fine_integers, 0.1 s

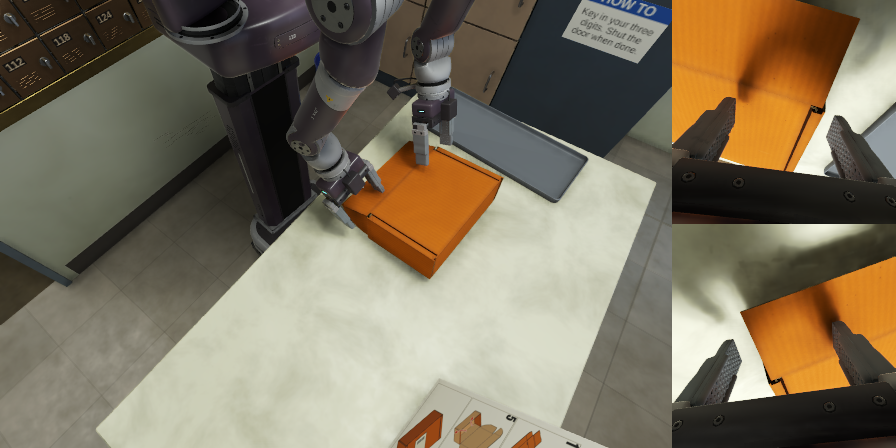R 331 -104 868, 40 25 -88, -3 96 26, 94. L 366 102 904, 39 -16 -91, -2 98 -18, 94. Base. Camera 591 -453 1519, -36 36 -86, 73 69 -1
33149,-10364,86804,333,27011,3676,9400,36616,10233,90391,-770,27362,-2421,9400,0,0,0

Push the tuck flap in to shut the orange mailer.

32714,-10351,86863,-5,27198,2066,9400,40090,7637,91327,-515,27468,-1129,9400,4,-6,0
